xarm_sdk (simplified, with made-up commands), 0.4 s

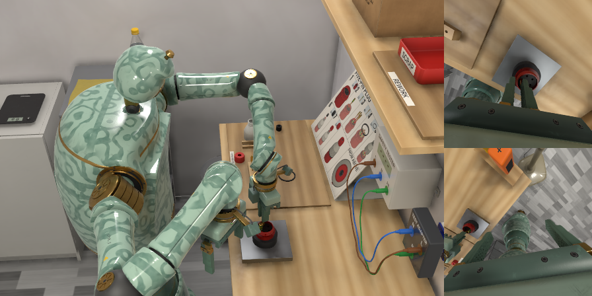R 332 -333 312, 0 0 -100, -50 -87 0, 110. L 428 -19 99, 0 -1 -100, 44 -90 1, 13. Base. Camera 386 -1090 1216, -6 78 -63, 100 6 -2
right.set_servo_cartesian([332.1, -333.5, 312.0, -179.9, 0.0, -30.1])
right.set_gripper_position(850)
left.set_servo_cartesian([428.4, -18.6, 98.8, 179.4, 0.3, 26.0])
left.set_gripper_position(103)
base.move(0.0, 0.0, 0.0)

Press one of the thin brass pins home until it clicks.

right.set_servo_cartesian([333.6, -333.8, 311.8, -179.9, 0.1, -30.1])
left.set_servo_cartesian([427.7, -10.6, 108.4, 180.0, 0.4, 24.2])
left.set_gripper_position(108)
base.move(0.0, -0.1, 0.0)
